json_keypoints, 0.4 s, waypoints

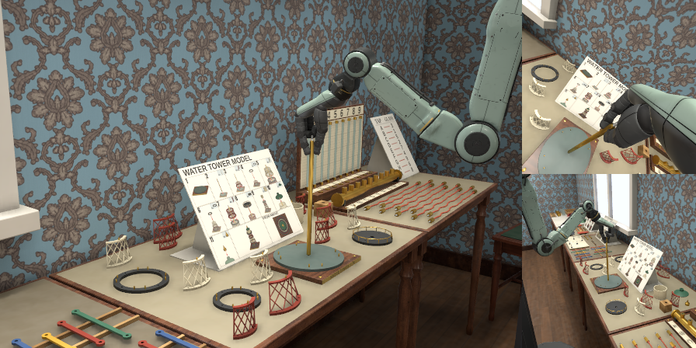R 480 245 1089, 0 0 -100, 96 29 0, 0, tips 11 45 149, 30 62 150, 8 52 87, -13 49 78. Base. Camera -621 1232 1348, 78 -58 -22, -59 -80 1
{"arm": {"points": [480.2, 245.3, 1208.8, 470.5, 242.4, 1088.8, 489.6, 248.2, 1088.7], "thumb": [11.1, 45.0, 149.0], "index": [29.8, 62.5, 150.4], "middle": [8.0, 52.4, 86.5], "ring": [-13.0, 48.8, 77.8]}, "base": [0.0, 0.0, 0.000]}

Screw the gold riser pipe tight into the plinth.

{"arm": {"points": [480.2, 245.0, 1208.3, 470.4, 242.0, 1088.3, 489.5, 247.9, 1088.3], "thumb": [23.0, 52.6, 145.8], "index": [24.6, 55.1, 146.5], "middle": [8.0, 52.3, 86.6], "ring": [-12.9, 48.8, 77.0]}}
